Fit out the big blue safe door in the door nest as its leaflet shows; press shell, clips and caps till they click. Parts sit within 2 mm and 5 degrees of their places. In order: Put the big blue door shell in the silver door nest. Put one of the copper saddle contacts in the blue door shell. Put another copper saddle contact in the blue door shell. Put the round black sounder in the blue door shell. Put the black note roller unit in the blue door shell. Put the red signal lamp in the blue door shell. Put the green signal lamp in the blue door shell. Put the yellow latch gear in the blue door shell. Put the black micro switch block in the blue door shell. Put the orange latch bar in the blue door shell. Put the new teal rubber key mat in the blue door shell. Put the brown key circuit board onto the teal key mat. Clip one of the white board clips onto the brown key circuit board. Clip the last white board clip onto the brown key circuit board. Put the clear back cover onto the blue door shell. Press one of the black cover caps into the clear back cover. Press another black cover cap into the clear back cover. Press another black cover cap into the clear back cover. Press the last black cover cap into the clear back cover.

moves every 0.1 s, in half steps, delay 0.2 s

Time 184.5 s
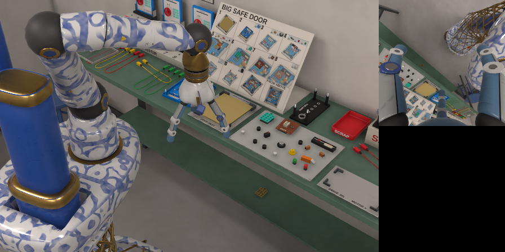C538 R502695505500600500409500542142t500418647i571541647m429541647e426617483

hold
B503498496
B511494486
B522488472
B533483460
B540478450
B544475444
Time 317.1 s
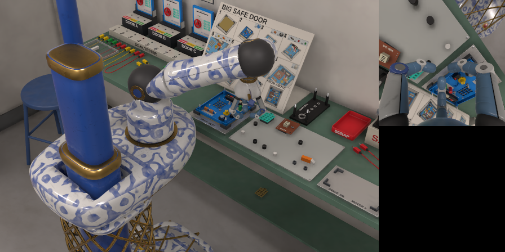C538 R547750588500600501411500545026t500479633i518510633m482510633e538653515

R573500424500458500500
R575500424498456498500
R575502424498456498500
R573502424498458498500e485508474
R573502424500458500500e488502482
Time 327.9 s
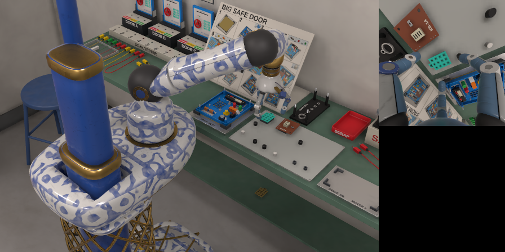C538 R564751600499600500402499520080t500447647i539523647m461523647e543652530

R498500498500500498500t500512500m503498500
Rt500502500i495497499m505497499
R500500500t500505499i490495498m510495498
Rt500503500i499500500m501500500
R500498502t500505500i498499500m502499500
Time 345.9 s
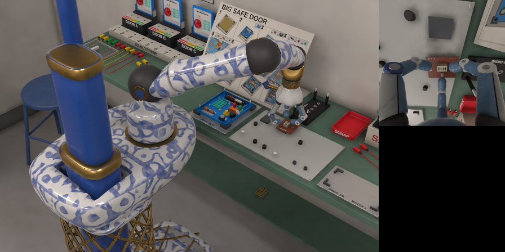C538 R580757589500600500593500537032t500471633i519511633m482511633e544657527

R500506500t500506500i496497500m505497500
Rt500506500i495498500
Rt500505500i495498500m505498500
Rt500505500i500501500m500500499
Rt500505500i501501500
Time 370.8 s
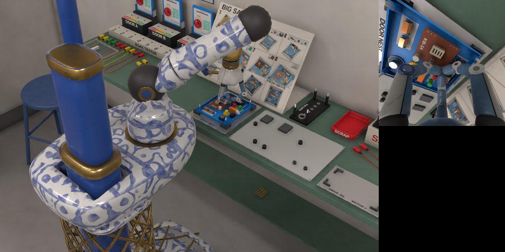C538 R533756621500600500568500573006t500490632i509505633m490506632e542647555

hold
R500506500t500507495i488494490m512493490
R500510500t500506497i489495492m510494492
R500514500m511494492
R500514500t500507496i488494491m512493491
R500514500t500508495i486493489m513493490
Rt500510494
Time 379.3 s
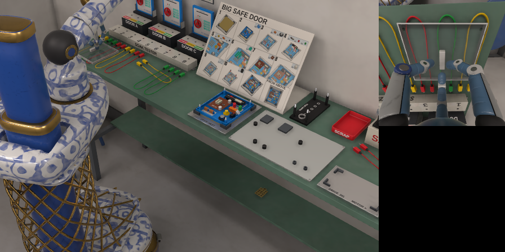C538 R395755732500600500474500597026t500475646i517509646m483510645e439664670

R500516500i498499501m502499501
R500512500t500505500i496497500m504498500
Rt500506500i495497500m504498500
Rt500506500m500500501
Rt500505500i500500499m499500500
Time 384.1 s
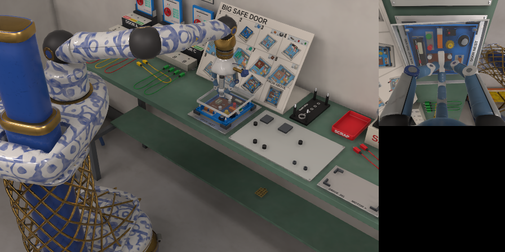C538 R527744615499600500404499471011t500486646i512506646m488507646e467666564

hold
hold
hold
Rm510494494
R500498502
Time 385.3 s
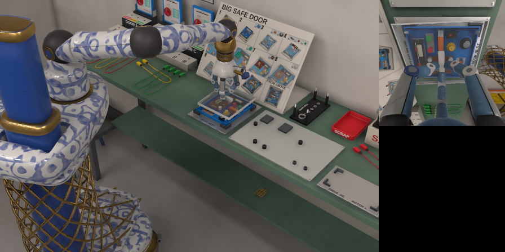C538 R527745616500600500404500472011t500486646i512506646m488507646e467665565

R496508504t501511494i486490491
R498510502
hold
R500502500
hold
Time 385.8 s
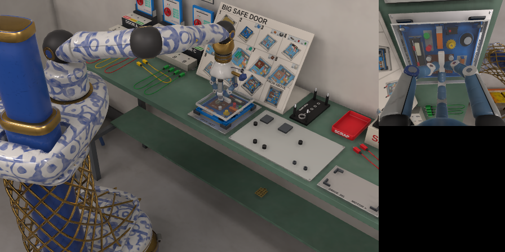C538 R526748617500600500403500475011t500487646i512506646m488507646e468665565

hold
R500500500
R500504498
R500506498t501511495m509494495
R500506500
R500508500
R500508500e500496504
R500508500e499490506
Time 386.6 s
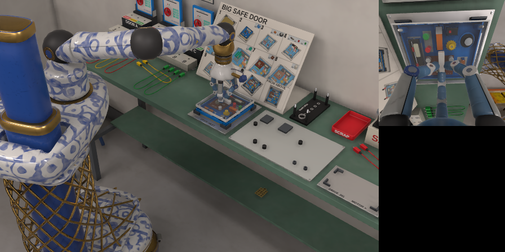C538 R526749617500600500403500475011t500486646i512506646m488506646e468666565

R500506502e499486508
R498506500e500492504
R500502500e500496502
hold
hold
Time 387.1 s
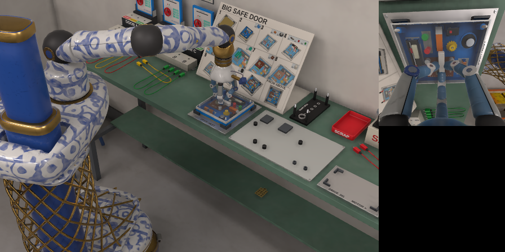C538 R526751617500600500403500475011t500486646i512506646m488506646e468665566

hold
R500500500t501506497i493495496m505497498
Rt500501500i499500500m501500500
R500498500t500499500i501500500m499500500
Rt500498500i501501500m498501500
R500494500t500498499i502501499
R500486500t500498499i502501499m498501499
R500472500t500497500i503501500m498501500
R500466500i503501500
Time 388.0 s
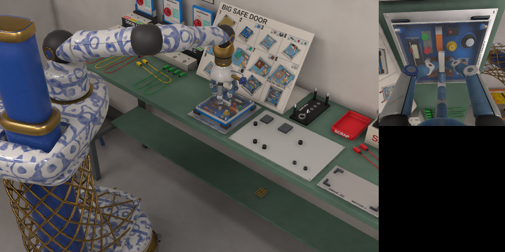C538 R526750617500600500403500475016t500484646i513508647m486508646e468664566

R500476502i502501500m498501500
R500490500i501501500m499501500
R500498500
hold
Rt500499501i501501501m499501501
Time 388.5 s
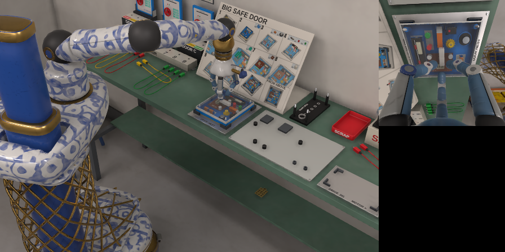C538 R526745616500600500403500475021t500481646i516509646m484509646e467661566

Rt500490503i508505503m492505503
Rt500471506i525515506m474515506
Rt500453503i543525503m457525503
Rt500452498i546527498m454527498
Rt500463494i533519494m467519494
hold
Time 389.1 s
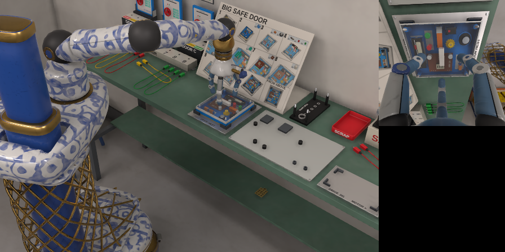C538 R526745617500600500403500475092t500445652i546527653m454527653e467661566

hold
hold
Rt500500499
Rt500501500
B499496499
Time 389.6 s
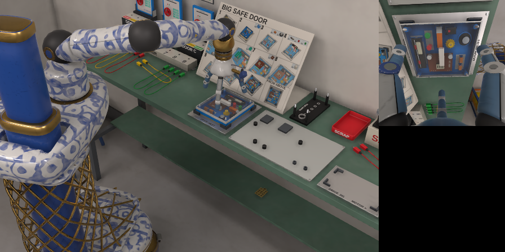C538 R526745616500600500403500475142t500417647i571541647m429541647e467661566

B496490497
B494483495
B492477493
B491471491
B489467489
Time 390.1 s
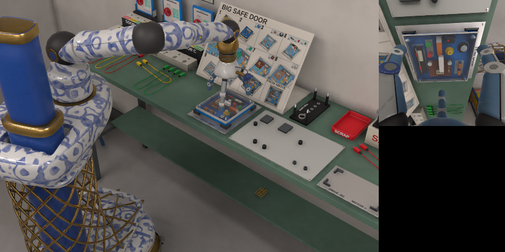C538 R530745612500600500403500476142t500418647i571541646m429541646e470661563

B488464488
B486460487
B485458487
B485457486
B486457486
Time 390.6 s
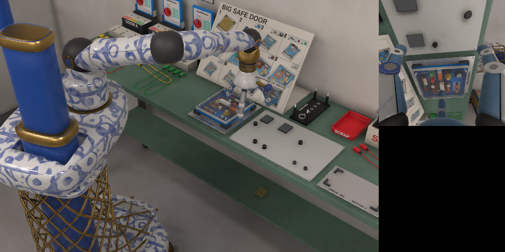C538 R547745594500600500402500480142t500418647i571541646m429541646e483661549

B486457486
B486460488
B487464489
B489467489
B491472491
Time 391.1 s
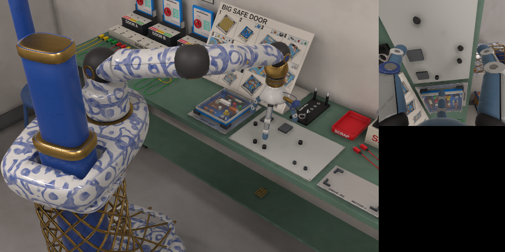C538 R565745573500600500401500484142t500418647i571541646m429541646e500661530

B493477493
B494483495
B496490496
hold
hold
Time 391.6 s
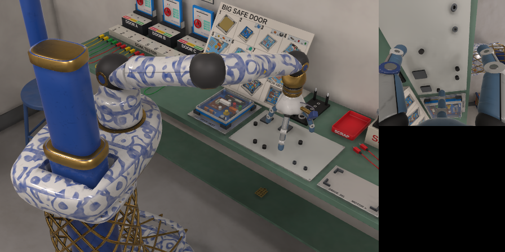C538 R575745560500600500401500487142t500418647i571541646m429541646e510661518

hold
hold
R507500505t500504500i497498500m503498500
R515502510t500509500i492495500m508495500
R519504510t500512500i489494500m511494500
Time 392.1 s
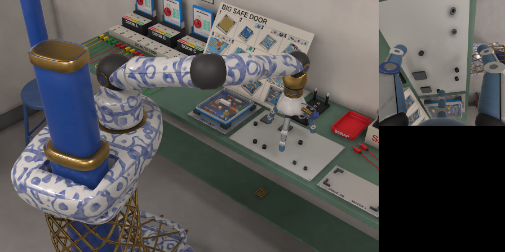C538 R575745560500600500401500487142t500419647i571541646m429541646e510661517

R521504508t500510500i490494500m510494500
R519502510t500507500i490494500m510494500
R519504512t500505500i490494500m510494500
R519504510t500505500i490494500m510494500
R521506510t500506500i490494500m510494500
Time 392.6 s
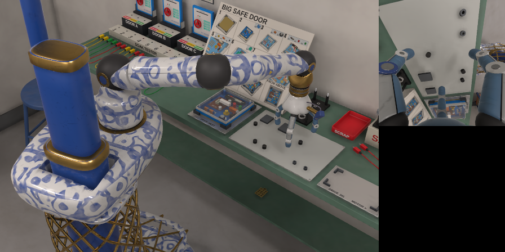C538 R580746563499600500401499487115t500433647i556532647m444532647e513664521

R519506510t500507500i490494500m510494500
R517508510t500508500i490494500m510494500
R517510508500502498500t500509500i490494496m510494496
R517512508t500509500i490494492m511494492
R513514508t500509499i490494488m511494488
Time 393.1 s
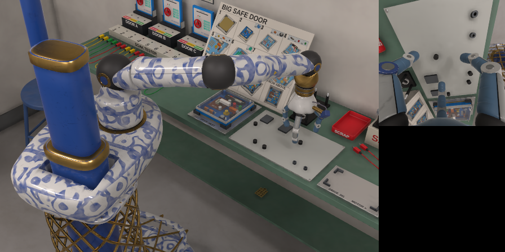C538 R586748565500600500401500488081t500445647i539522646m460522646e517668526

R511518507t500509499i490494489m510494489
R506520505t500511494i490495493m509495493
R502520500t500512490i490495497m509495497
R500520500t500513487i495497499m505497499
R500522500t500512491i495497500m505498500
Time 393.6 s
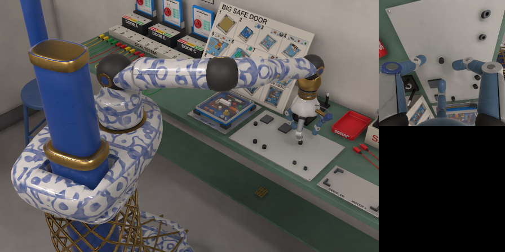C538 R588752567500600500401500488050t500459643i525514633m475514633e519671529

R500522500t500509495i496498500m504498500
R500520500t500506499i497498500e505504507
R500512500t500505500e503498506
R500504500t500504500e502496504
Ri499500500
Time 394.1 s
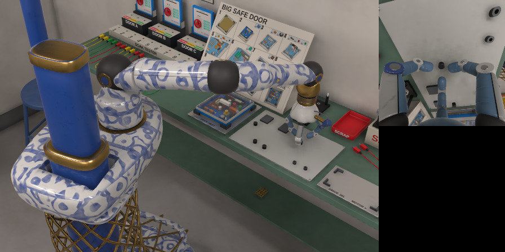C538 R588758567500600500401500488029t500474633i518511633m482511633e520673529

Rt500504499i496498498m504498498
Rt500501500i499500500m501499500
Rt500503499i496498498m504498498
Rt500500501i502501501m498501501
R500500498
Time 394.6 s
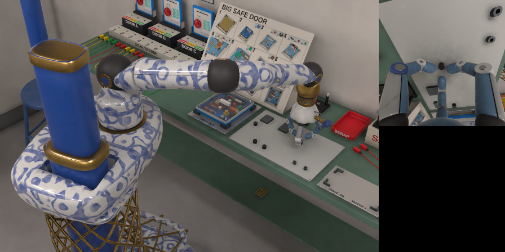C538 R588758567500600500401500488021t500480632i515509631m485509631e520672530

hold
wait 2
R502508500t500506500i496498500m504497500
R502516500
R502516500i496497500
R500510500t500504500i496497500m504498500
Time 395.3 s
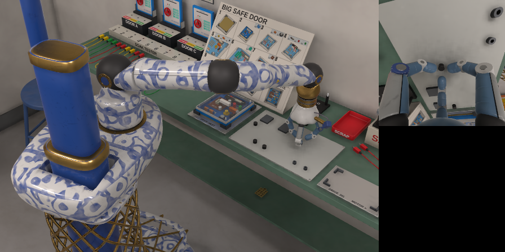C538 R589759566500600500401500488021t500482633i516510633m484509633e520673530

Rt500504500i496497500m504498500
Rt500504500i496498500m504498500
Rt500505500i495498500m504498500
R500500500t500505500i495498500m504498500
Rt500502498i496498497m504498497
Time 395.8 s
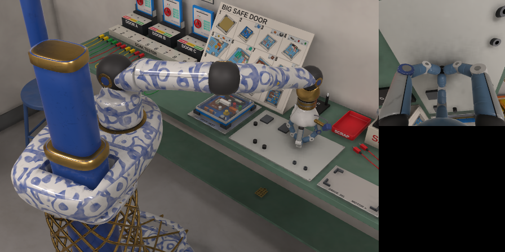C538 R589761566500600500401500488008t500489633i511506633m489506633e520674530

Rt500505494i492495492m509495492
R500496500t500509492i487492488m513492488
R500482500t500510492i486492488m514492488
R500460500i486493489
R496442502t500510493
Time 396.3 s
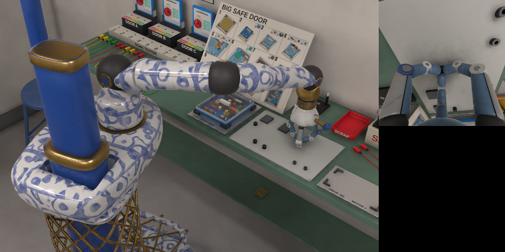C538 R589760566500600500401500488008t500489633i511505633m489506633e520674530

R473432511
R447436522
R418458533
R399482541
R388496545
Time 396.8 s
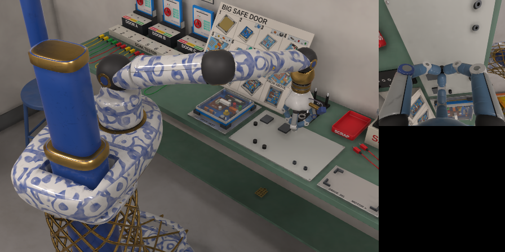C538 R581745569501600500401501488008t500489633i511505633m489506633e517664527

R386500547
R386500547
R386500545502502504500
R384500547
R388502545
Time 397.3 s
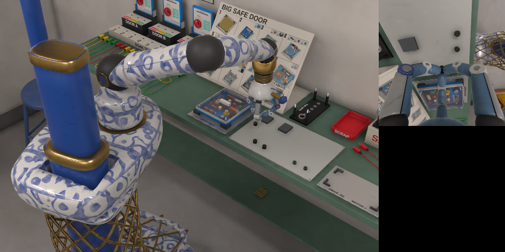C538 R550744582501600499401501488008t500489633i511505633m489506633e507649522

R405510539
R426518530
R454522519
R479522510
R494514503
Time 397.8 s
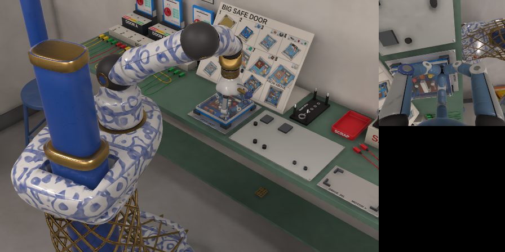C538 R529747591501600499401501489008t500489633i511505633m489506633e505644525

R498506500
hold
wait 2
R502502500
R502506498
R500508498
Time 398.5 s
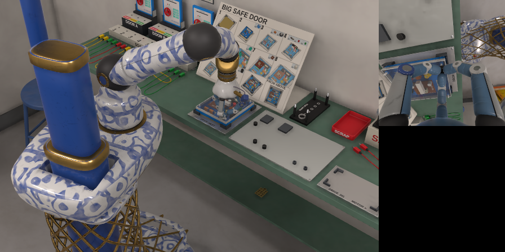C538 R527750591500600500401500489008t500489633i511505633m489506633e506645526

R500510500i485494488
R500510500
R500512500
hold
R498502500
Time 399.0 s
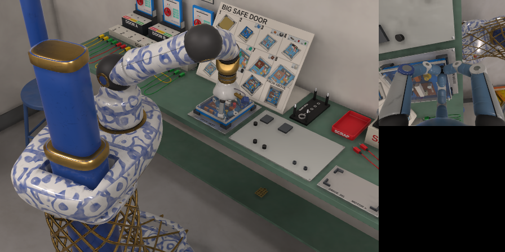C538 R528752591500600500401500489008t500489633i511506633m489506633e507646526

R500500500
hold
hold
hold
hold
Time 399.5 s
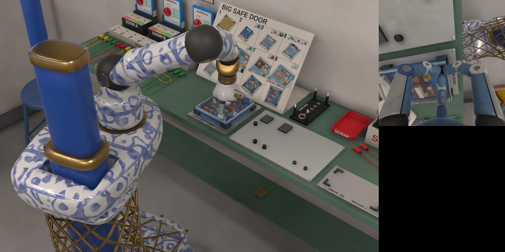C538 R528752591500600500401500489008t500489633i511506633m489506633e507647526

hold
R498502500
R498508498
R498512498
R498514500
hold
R498514498i486493490m514492490
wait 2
R500500500t500506497i492496495m508496495
R498500500t500501500i499499500m501499500
Rt500499500i501500500m499500500
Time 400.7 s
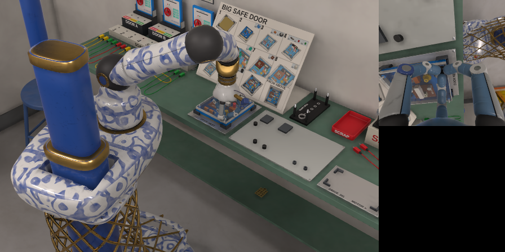C538 R528753591500600500401500489008t500489632i511506632m489506632e508647526

R498500498t500498500i502501500m498501500
R502496498t500497500
R508490501t500497500i503502500m497502500
R528486503t500493500i506504500m494504500
R548486506
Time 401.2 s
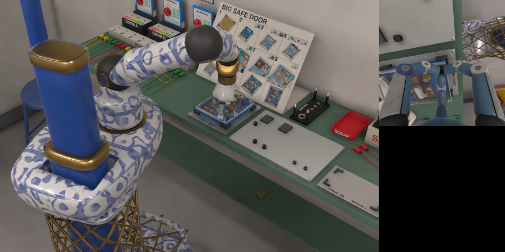C538 R528752591500600500401500489011t500487632i512506632m488506632e507647526

R562490505t500495500
R568496506
R568502506
R566506508
R558520505
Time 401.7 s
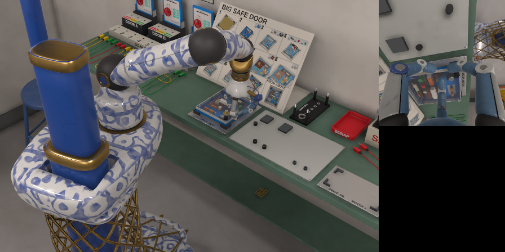C538 R540750592499600500401499489025t500480632i518510632m482510632e510650527

R548532504
R530534501
R512528501
R500514500
hold
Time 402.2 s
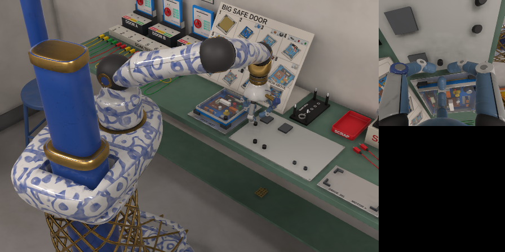C538 R554755593499600500401499489025t500479632i518510632m482510633e516658531

hold
hold
R500506500t500506500i496498500m504498500
R502512500
R502516500i496498500m504498500
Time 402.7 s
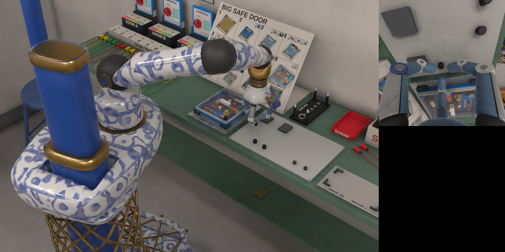C538 R554757593500600500401500489025t500479632i518510632m482510633e516659531

R500514500t500504500i495498500m504497500
R500510500t500503500i496498500m504497500
R500506500t500504500i496498500m504497500
Rt500504500i496497500m505498500
Rt500504500i496497500m505498500
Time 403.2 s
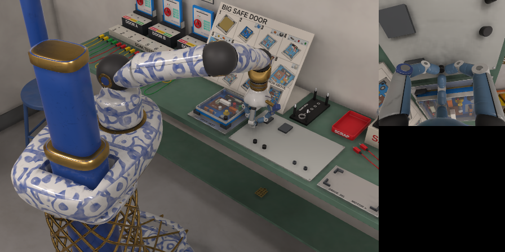C538 R554760593500600500401500489012t500487633i512507633m487507633e517661532

Rt500501499i497499498m503499498
Rt500505495i492496493m508496493
R500496500t500508493i487493489m512493489
R500482500t500510492i486492488m514493488
R500460500
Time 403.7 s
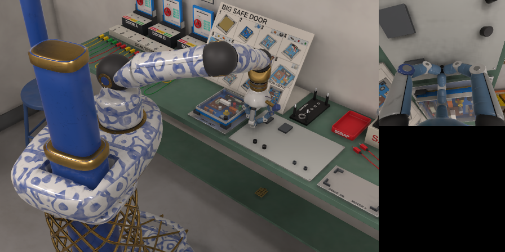C538 R554761593500600500401500489008t500489633i511506633m489506633e517661532

R496442502t500509493
R473434511
R447436522
R420458531
R401482537
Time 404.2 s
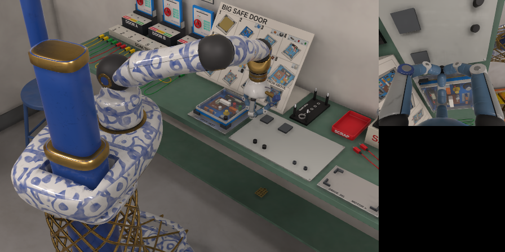C538 R552750594500600500401500489008t500489632i511506633m489506633e514654531

R391496540
R388500541
R390500542
R395502540
R407510536
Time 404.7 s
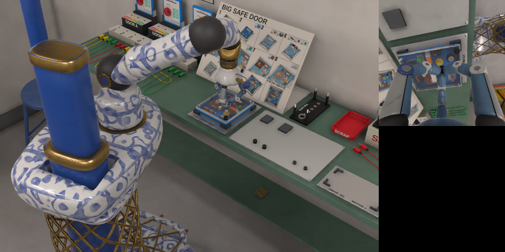C538 R527744603501600499401501489008t500489632i511506633m490506633e510643534

R426518528
R454522517502498502500
R477522507
R494514501
R498506502
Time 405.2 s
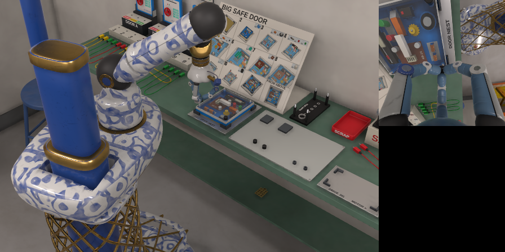C538 R506748611501600500401501488008t500489632i511506633m490506633e511640545

hold
R500500500
hold
R502502500
R502506502
R502508502
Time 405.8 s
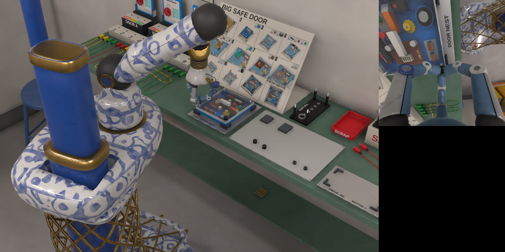C538 R506750611500600500401500488008t500489632i511506633m490506633e511641545

R500508502
R500506500
R500506500
R500510502
R500508502
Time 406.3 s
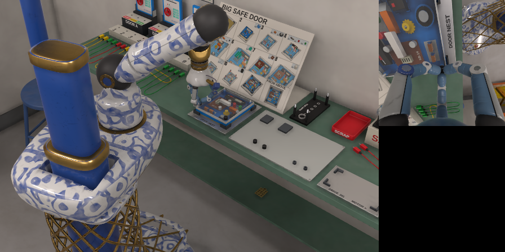C538 R506751612500600500401500488008t500489632i511506633m490506633e512642546

hold
R500500500i485493488m513492489
hold
hold
hold
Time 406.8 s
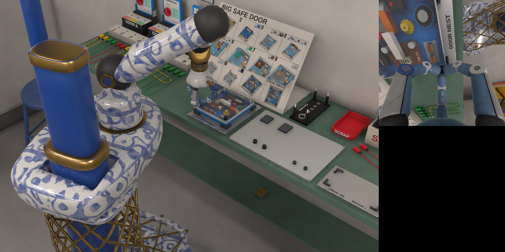C538 R506752612500600500401500488008t500489632i511506633m490506633e513643546

hold
hold
R500502502
R500506502
R500510502
R500512502
